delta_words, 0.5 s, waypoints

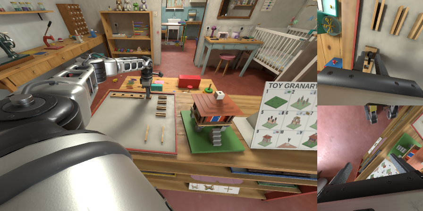R 362 95 -7, 0 100 0, -73 0 69, 110. L -70 433 590, 0 100 1, -10 1 -99, 28. Base. Head 43 43. Camera 480, 0 68 73, 100 0 0

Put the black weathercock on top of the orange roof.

R right 0 L up 4 close 28 B500500500 E500500
